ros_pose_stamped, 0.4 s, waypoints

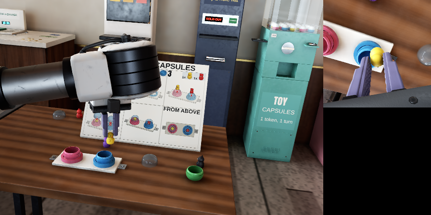R 703 -78 96, 0 0 -100, 76 -65 0, 19. Base. Camera -12 -558 497, 86 38 -35, 43 -90 6
pose: {position: {x: 0.7028, y: -0.0776, z: 0.0962}, orientation: {x: 0.907, y: 0.421, z: 0.000, w: 0.002}}
gripper: {position: 0.0194}
base: {forward: 0.0000, left: 0.0000, turn_left: 0.000}

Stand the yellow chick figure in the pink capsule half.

pose: {position: {x: 0.6619, y: -0.0139, z: 0.0940}, orientation: {x: 0.991, y: 0.135, z: -0.003, w: 0.000}}
gripper: {position: 0.0135}
base: {forward: 0.0001, left: -0.0003, turn_left: 0.000}
